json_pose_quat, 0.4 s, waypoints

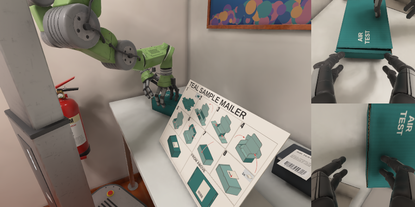R 433 -158 98, 1 0 -100, 100 -7 1, 83, tips 18 -49 146, 18 50 147, -18 49 146, -18 -50 147. L 539 2 80, -4 -62 -78, -100 7 0, 94, tips 18 58 147, 18 -52 148, -18 -60 147, -18 60 147. Base. Camera -257 -682 490, 68 60 -42, 64 -77 -7
{"right": {"position": [0.433, -0.158, 0.098], "rotation": [0.002, 0.732, 0.681, 0.004], "gripper": 0.083, "thumb": [0.018, -0.049, 0.146], "index": [0.018, 0.050, 0.147], "middle": [-0.018, 0.049, 0.146], "ring": [-0.018, -0.050, 0.147]}, "left": {"position": [0.539, 0.002, 0.080], "rotation": [0.242, 0.641, -0.692, 0.227], "gripper": 0.094, "thumb": [0.018, 0.058, 0.147], "index": [0.018, -0.052, 0.148], "middle": [-0.018, -0.060, 0.147], "ring": [-0.018, 0.060, 0.147]}, "base": [0.000, 0.000, 0.000]}

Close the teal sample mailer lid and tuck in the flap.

{"right": {"position": [0.431, -0.157, 0.093], "rotation": [0.000, 0.732, 0.681, 0.001], "gripper": 0.081, "index": [0.018, 0.048, 0.147], "middle": [-0.018, 0.048, 0.146], "ring": [-0.018, -0.049, 0.147]}, "left": {"position": [0.542, 0.050, 0.110], "rotation": [0.164, 0.664, -0.713, 0.155], "gripper": 0.104, "thumb": [0.018, 0.059, 0.147], "index": [0.018, -0.060, 0.147]}}
